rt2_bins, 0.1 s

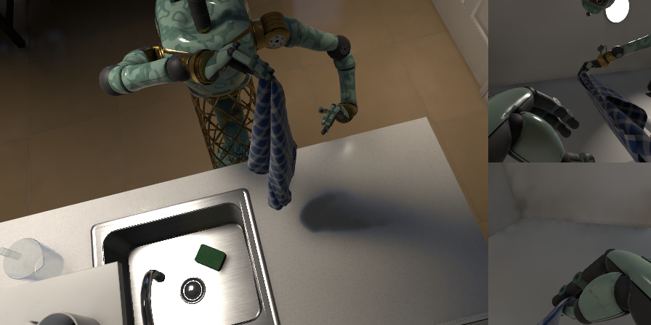R 441 102 1590, 63 76 -17, 11 13 99, 0, tips 9 38 104, 18 39 104, 2 43 108. L 318 275 1096, 70 -70 14, 10 -10 -99, 30, tips 13 -18 104, 18 -61 105, 3 -61 105. Camera 874 36 2182, -42 -1 -91, 21 97 -11

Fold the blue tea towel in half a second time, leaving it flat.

0 128 128 128 128 128 128 255 128 128 128 128 128 128 128 128 128 128 128 128 128 128 128 160 128 128 128 128 128 128 128 128 128
